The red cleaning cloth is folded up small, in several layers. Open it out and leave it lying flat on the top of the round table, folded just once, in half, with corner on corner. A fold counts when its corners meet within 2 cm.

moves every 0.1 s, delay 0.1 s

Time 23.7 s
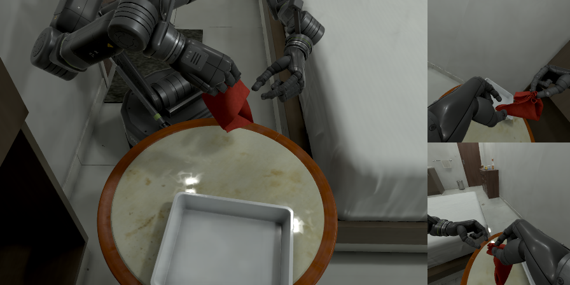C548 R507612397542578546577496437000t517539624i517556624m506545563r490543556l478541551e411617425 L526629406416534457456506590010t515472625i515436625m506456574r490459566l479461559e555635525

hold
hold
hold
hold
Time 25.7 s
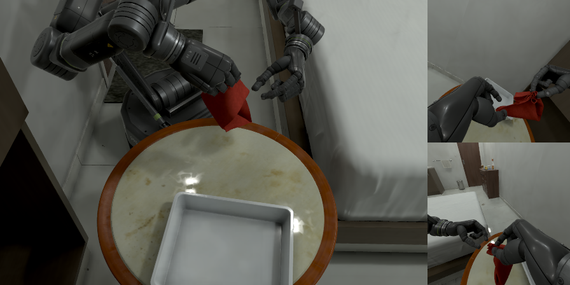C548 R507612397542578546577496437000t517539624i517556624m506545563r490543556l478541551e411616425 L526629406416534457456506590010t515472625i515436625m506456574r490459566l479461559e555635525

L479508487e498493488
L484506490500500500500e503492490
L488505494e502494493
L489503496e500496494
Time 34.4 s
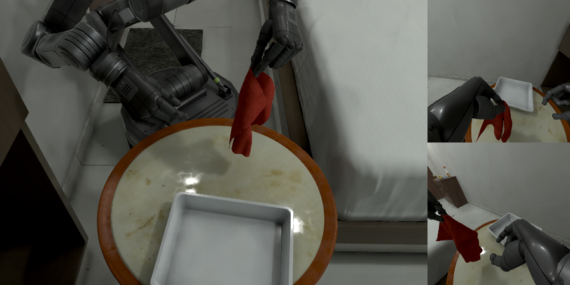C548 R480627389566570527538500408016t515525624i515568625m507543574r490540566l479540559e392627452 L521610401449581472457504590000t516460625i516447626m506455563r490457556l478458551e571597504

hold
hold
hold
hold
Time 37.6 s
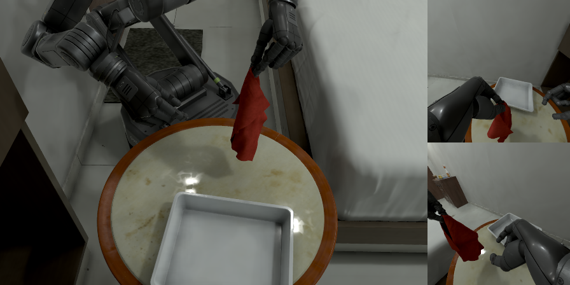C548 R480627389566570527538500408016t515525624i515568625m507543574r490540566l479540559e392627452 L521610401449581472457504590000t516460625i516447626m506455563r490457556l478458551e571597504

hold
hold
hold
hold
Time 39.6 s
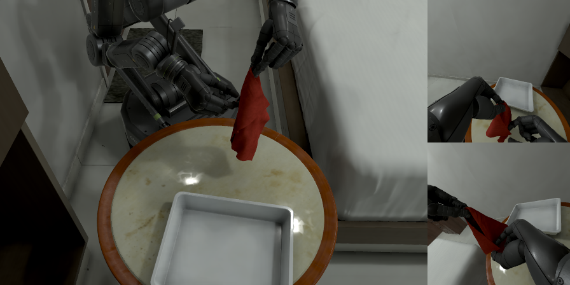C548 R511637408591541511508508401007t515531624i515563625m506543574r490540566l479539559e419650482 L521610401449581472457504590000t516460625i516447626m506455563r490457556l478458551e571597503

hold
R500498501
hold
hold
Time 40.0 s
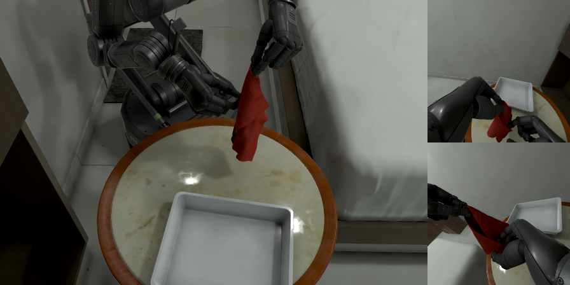C548 R512637408591541511508508401008t515530624i515563625m506543574r490540566l479539559e420651482 L521610401449581472457504590000t516460625i516447626m506455563r490457556l478458551e571597503

hold
hold
hold
hold
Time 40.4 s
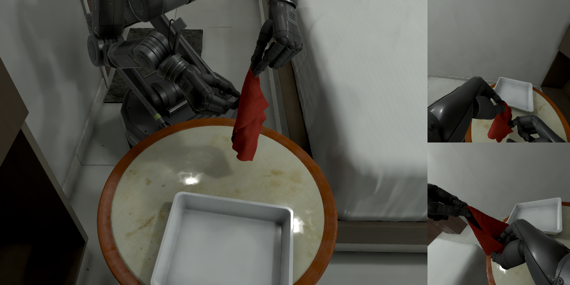C548 R512637408591541511508508401008t515530624i515563625m506543574r490540566l479539559e420651482 L521610401449581472457504590000t516460625i516447626m506455563r490457556l478458551e571597503

hold
hold
hold
hold
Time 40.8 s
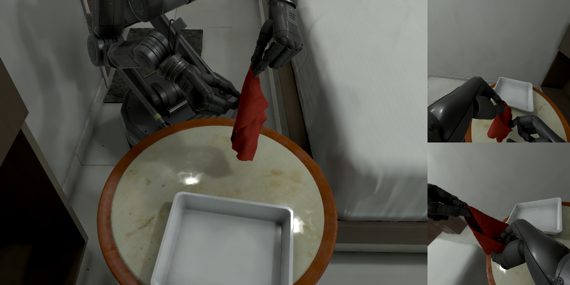C548 R512637408591541511508508401008t515530624i515563625m506543574r490540566l479539559e420651482 L521610401449581472457504590000t516460625i516447626m506455563r490457556l478458551e571597503

hold
hold
hold
hold
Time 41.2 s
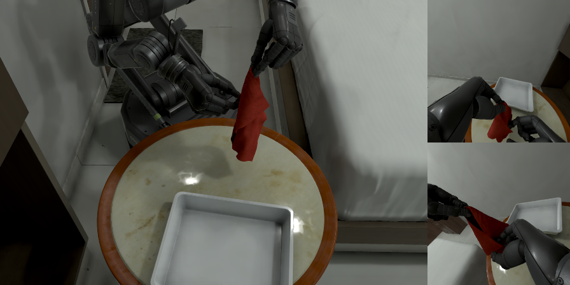C548 R512637408591541511508508401008t515530624i515563625m506543574r490540566l479539559e420651482 L521610401449581472457504590000t516460625i516447626m506455563r490457556l478458551e571597503

hold
hold
hold
hold
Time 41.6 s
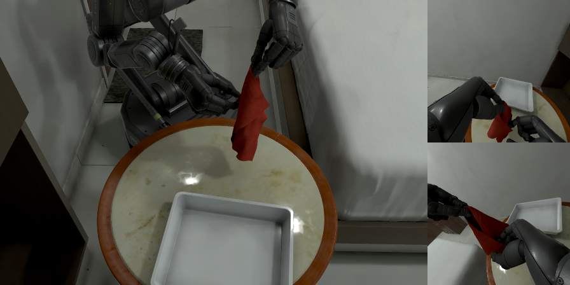C548 R512637408591541511508508401008t515530624i515563625m506543574r490540566l479539559e420651482 L521610401449581472457504590000t516460625i516447626m506455563r490457556l478458551e571597503

hold
hold
hold
hold
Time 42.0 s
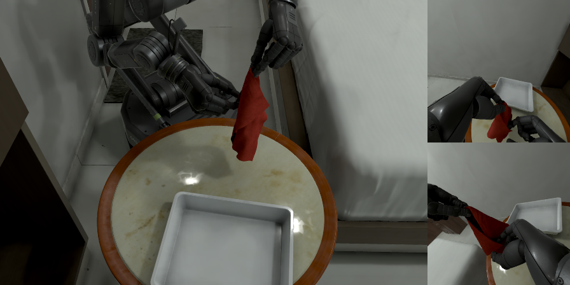C548 R512637408591541511508508401008t515530624i515563625m506543574r490540566l479539559e420651482 L521610401449581472457504590000t516460625i516447626m506455563r490457556l478458551e571597503

hold
hold
hold
hold
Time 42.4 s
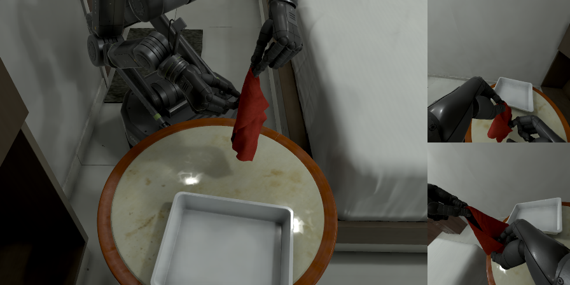C548 R512637408591541511508508401008t515530624i515563625m506543574r490540566l479539559e420651482 L521610401449581472457504590000t516460625i516447626m506455563r490457556l478458551e571597503

hold
hold
hold
hold
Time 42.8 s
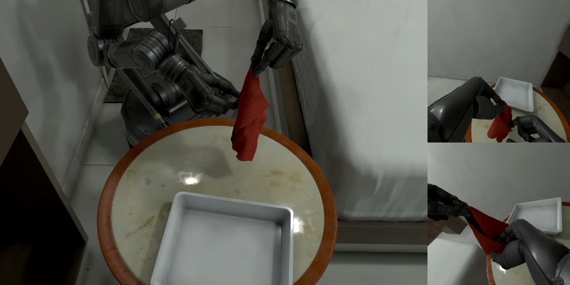C548 R512637408591541511508508401008t515530624i515563625m506543574r490540566l479539559e420651482 L521610401449581472457504590000t516460625i516447626m506455563r490457556l478458551e571597503

hold
hold
hold
hold
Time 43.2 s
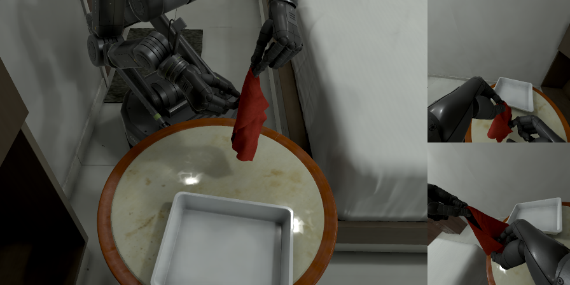C548 R512637408591541511508508401008t515530624i515563625m506543574r490540566l479539559e420651482 L521610401449581472457504590000t516460625i516447626m506455563r490457556l478458551e571597503

hold
hold
hold
hold
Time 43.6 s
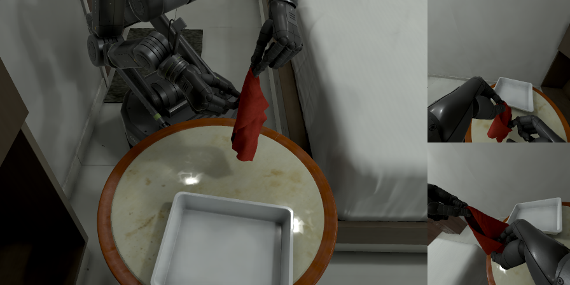C548 R512637408591541511508508401008t515530624i515563625m506543574r490540566l479539559e420651482 L521610401449581472457504590000t516460625i516447626m506455563r490457556l478458551e571597503

hold
hold
hold
hold
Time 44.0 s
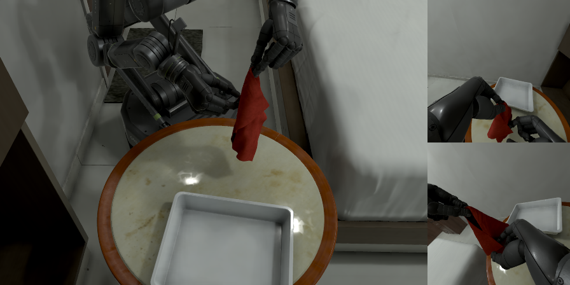C548 R512637408591541511508508401008t515530624i515563625m506543574r490540566l479539559e420651482 L521610401449581472457504590000t516460625i516447626m506455563r490457556l478458551e571597503

hold
hold
hold
hold
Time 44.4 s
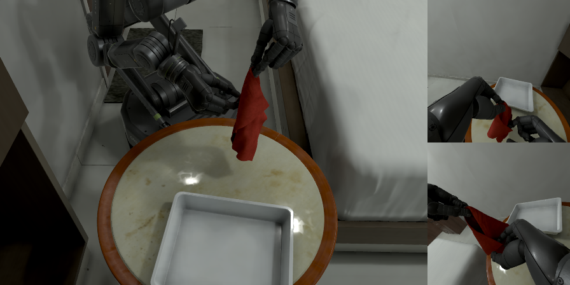C548 R512637408591541511508508401008t515530624i515563625m506543574r490540566l479539559e420651482 L521610401449581472457504590000t516460625i516447626m506455563r490457556l478458551e571597503

hold
hold
hold
hold
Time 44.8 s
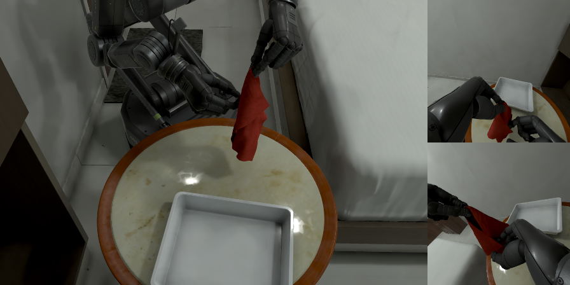C548 R512637408591541511508508401008t515530624i515563625m506543574r490540566l479539559e420651482 L521610401449581472457504590000t516460625i516447626m506455563r490457556l478458551e571597503

hold
hold
hold
hold
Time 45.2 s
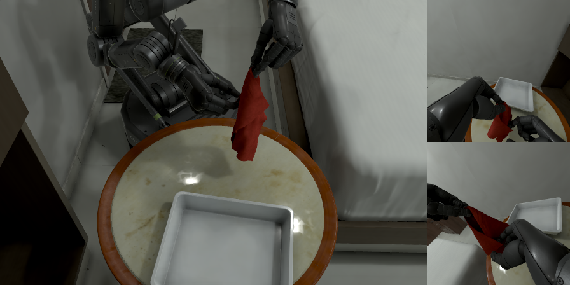C548 R512637408591541511508508401008t515530624i515563625m506543574r490540566l479539559e420651482 L521610401449581472457504590000t516460625i516447626m506455563r490457556l478458551e571597503

hold
hold
hold
hold
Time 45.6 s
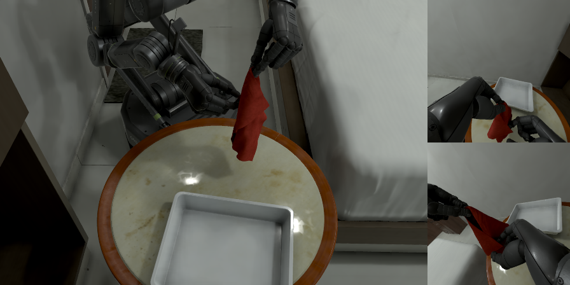C548 R512637408591541511508508401008t515530624i515563625m506543574r490540566l479539559e420651482 L521610401449581472457504590000t516460625i516447626m506455563r490457556l478458551e571597503

hold
hold
hold
hold
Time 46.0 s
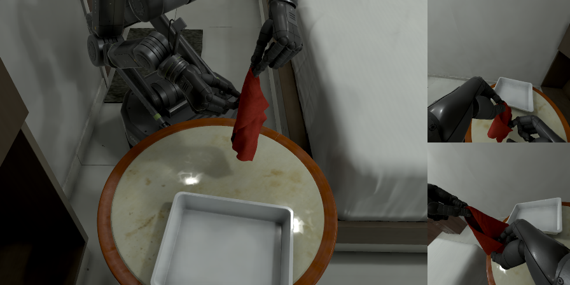C548 R512637408591541511508508401008t515530624i515563625m506543574r490540566l479539559e420651482 L521610401449581472457504590000t516460625i516447626m506455563r490457556l478458551e571597503

hold
hold
Rt500501500i500499500
R500497501t500503499i500498499
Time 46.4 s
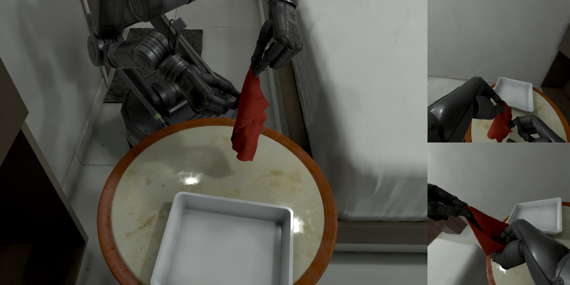C548 R512637408591541511508508401008t515530624i515563625m506543574r490540566l479539559e420651482 L521610401449581472457504590000t516460625i516447626m506455563r490457556l478458551e571597503

R500495501t501507498i501493498m500500499r500500499l500500499
Rt500505500i500496500m500501500r499500500l500500501
Rt500502501
Rt499501501i500499501m500500501r500500501l500500501
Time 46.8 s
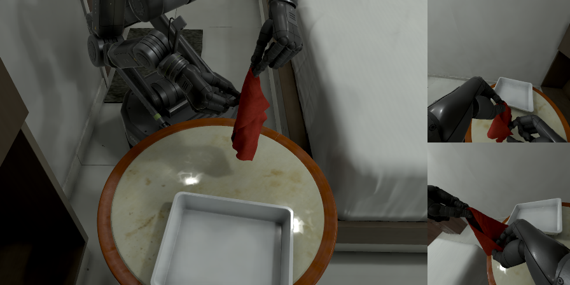C548 R512636408591541511508508401001t515536624i516559625m506544574r490540566l479539559e420651481 L521610401449581472457504590000t516460625i516447626m506455563r490457556l478458551e571597503

Rt500503500i501496500
Rt500505500
Ri500496500
Rt500504500i500496500
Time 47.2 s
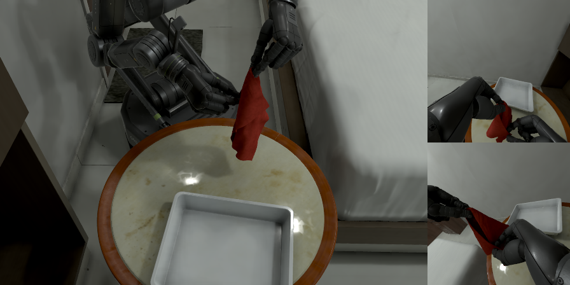C548 R512636408591541511508508401000t515539624i517555625m506543574r490540566l478539560e420651481 L521610401449581472457504590000t516460625i516447626m506455563r490457556l478458551e571597503

Rt500504500i500496500
Rt500506500i501495499
Rt500506500i501494499
Rt500507499
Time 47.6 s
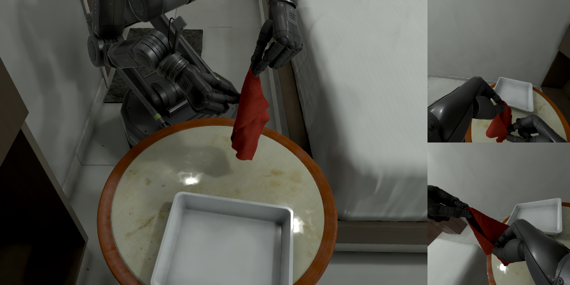C548 R512636408591541511508508401000t515541625i516554626m506543574r490540566l478539560e420651481 L521610401449581472457504590000t516460625i516447626m506455563r490457556l478458551e571597503

Rt500505498i500495499
Rt501512496i502488496m500500498r500500498l501500498
Rt501518494i503482494m500500497r500500497
Rt502521493i503481493m500500497l501500497
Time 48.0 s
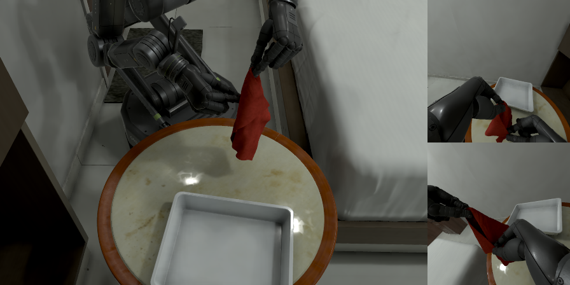C548 R512636408591541511508508401000t515540626i516552626m506543573r490540565l479539559e420651481 L521610401449581472457504590000t516460625i516447626m506455563r490457556l478458551e571597503

Rm500500497r500500497l501500497
Rm500500497r500500497
Rm500500497r500500497l501500498
Rm500500497r500500497l500500498
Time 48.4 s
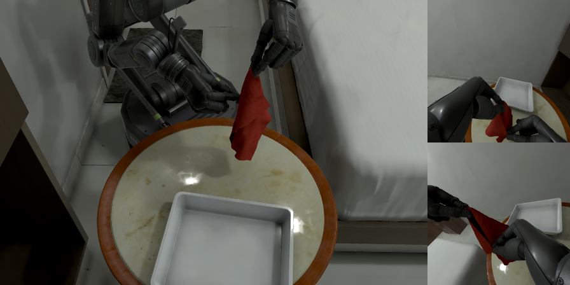C548 R512636408591541511508508401000t512543625i521549625m506543569r490540561l479539555e420651481 L521610401449581472457504590000t516460625i516447626m506455563r490457556l478458551e571597503

Rt504520494i499484493m500500497l500500498
Rm501500497r500501497l500500498
Rm501500497l500501498
Rm500500497
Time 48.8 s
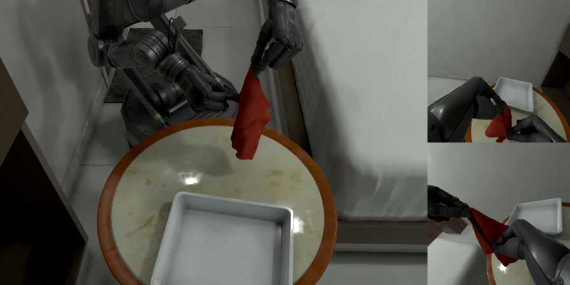C548 R512636408591541511508508401000t510543625i519547624m506545566r491540559l479539553e420651481 L521610401449581472457504590000t516460625i516447626m506455563r490457556l478458551e571597503

Rm500500497r499501498l500501499
Rl500501499
Rr500501499
Rr500502499l500501499
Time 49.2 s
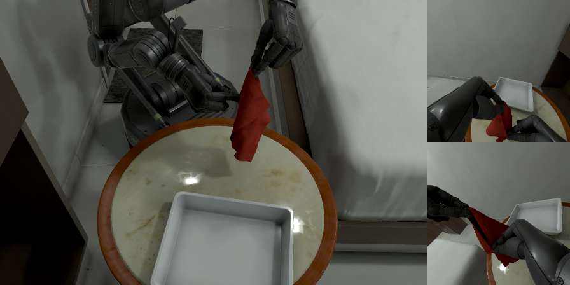C548 R512636408591541511508508401000t510543625i519547624m506546565r490541557l478541552e420651481 L521610401449581472457504590000t516460625i516447626m506455563r490457556l478458551e571597503

hold
hold
hold
hold
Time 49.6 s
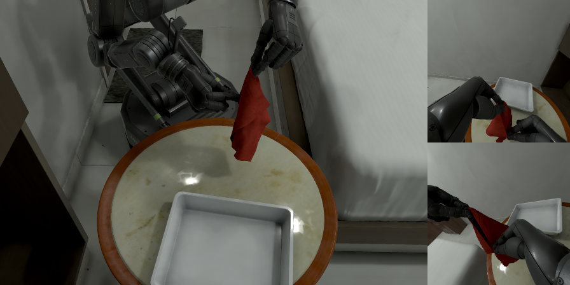C548 R512636408591541511508508401000t510543625i519547624m506546565r490543556l478542551e420651481 L521610401449581472457504590000t516460625i516447626m506455563r490457556l478458551e571597503

hold
hold
hold
hold
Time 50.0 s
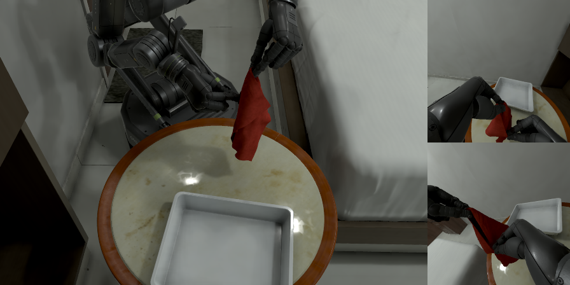C548 R512636408591541511508508401000t510543625i519547624m506546565r490543556l478542551e420651481 L521610401449581472457504590000t516460625i516447626m506455563r490457556l478458551e571597503

hold
hold
hold
hold
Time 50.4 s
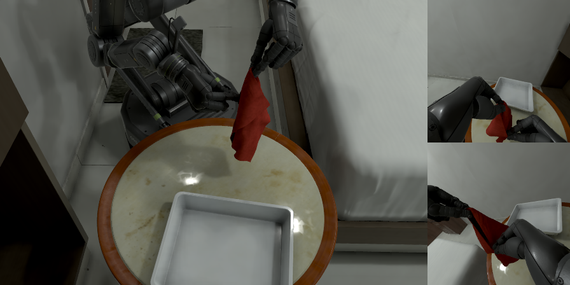C548 R512636408591541511508508401000t510543625i519547624m506546565r490543556l478542551e420651481 L521610401449581472457504590000t516460625i516447626m506455563r490457556l478458551e571597503

hold
hold
hold
hold
Rt506519494i500486494m500499499
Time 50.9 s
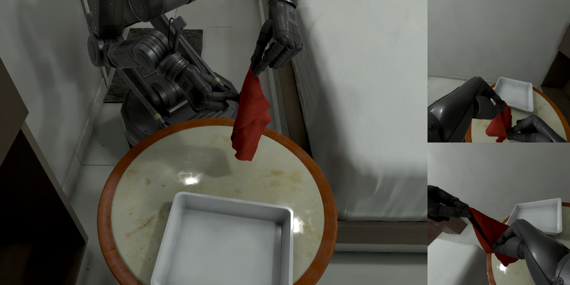C548 R512636408591541511508508401000t510543625i519547624m506546565r490543556l478542551e420651481 L521610401449581472457504590000t516460625i516447626m506455563r490457556l478458551e571597503

Rt505509497i499492496m500499500r500499502l500499501
Rt504495500i498505500m500497504r500499504l501499503
Rt505489500i497516502m500496507r500498508l501498507
Rt507487499i497518501m500499508l500499505
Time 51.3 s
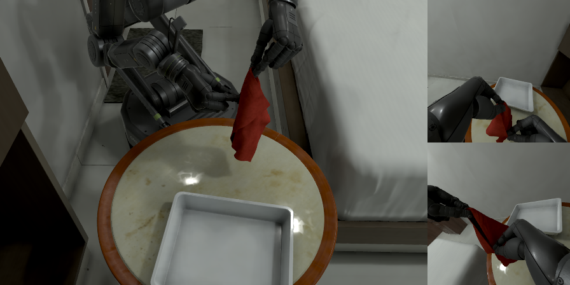C548 R512636408591541511508508401000t508541625i518548624m506544567r490542559l478541553e420651481 L521610401449581472457504590000t516460625i516447626m506455563r490457556l478458551e571597503

Rt505490499i497514501m500500506r500500504l500499503
Rt501495500i499505500m500500502r500500502l500500502
Rt500499500i500501500m500500501r500500502
Ri500499500
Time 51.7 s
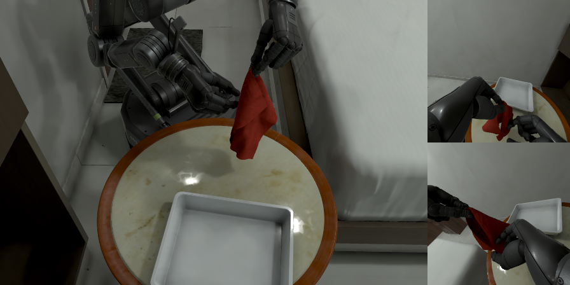C548 R512636408591541511508508401009t515530624i515564625m506543574r490541564l478539558e420651481 L521610401449581472457504590000t516460625i516447626m506455563r490457556l478458551e571597503

Rl501500501
hold
hold
hold
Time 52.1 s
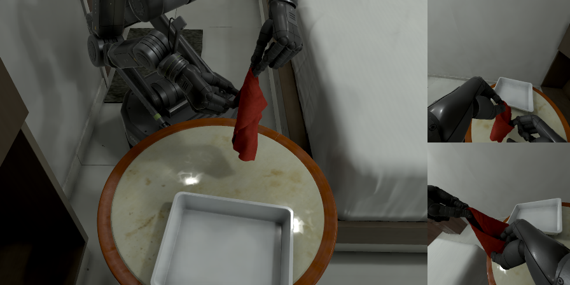C548 R512636408591541511508508401008t515530624i515563625m506543574r490541566l479539559e420651481 L521610401449581472457504590000t516460625i516447626m506455563r490457556l478458551e571597503

hold
hold
hold
hold
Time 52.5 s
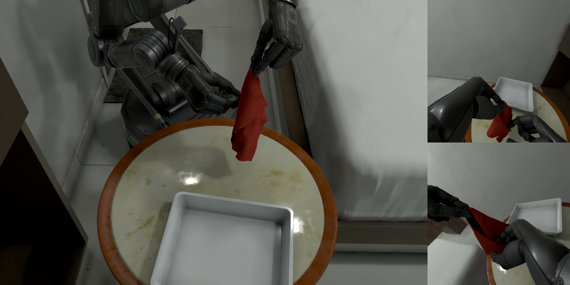C548 R512636408591541511508508401008t515530624i515563625m506543574r490541566l479539559e420651481 L521610401449581472457504590000t516460625i516447626m506455563r490457556l478458551e571597503

hold
hold
hold
hold
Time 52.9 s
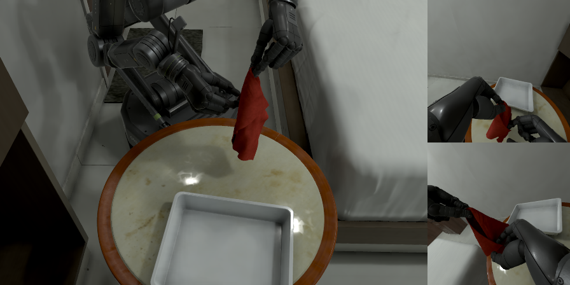C548 R512636408591541511508508401008t515530624i515563625m506543574r490541566l479539559e420651481 L521610401449581472457504590000t516460625i516447626m506455563r490457556l478458551e571597503

hold
hold
hold
hold
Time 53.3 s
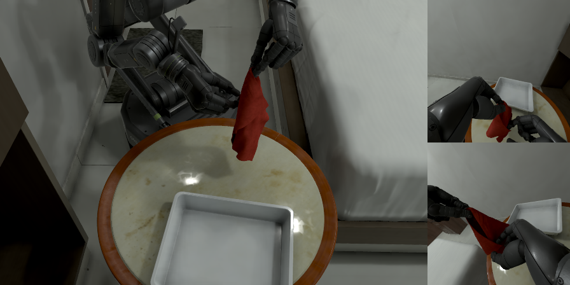C548 R512636408591541511508508401008t515530624i515563625m506543574r490541566l479539559e420651481 L521610401449581472457504590000t516460625i516447626m506455563r490457556l478458551e571597503

hold
hold
hold
hold
